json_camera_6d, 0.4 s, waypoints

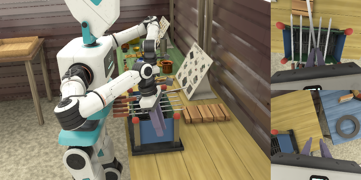R 101 156 1174, 30 88 38, -32 46 -83, 34. L 85 21 1548, 6 90 44, 32 39 -86, 9. Base. Camera 920, -6 -90 -43
{"right": {"position": [0.101, 0.156, 1.174], "rotation": [0.901, -0.125, -0.414, -0.317, 0.463, -0.828], "gripper": 0.034}, "left": {"position": [0.085, 0.021, 1.548], "rotation": [0.945, -0.195, 0.263, 0.321, 0.394, -0.861], "gripper": 0.009}, "base": [0.000, 0.000, 0.000]}

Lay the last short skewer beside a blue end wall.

{"right": {"position": [0.101, 0.157, 1.174], "rotation": [0.902, -0.124, -0.414, -0.316, 0.465, -0.827], "gripper": 0.034}, "left": {"position": [0.059, 0.084, 1.468], "rotation": [0.992, -0.102, 0.073, 0.109, 0.418, -0.902], "gripper": 0.000}, "base": [0.000, 0.000, 0.000]}
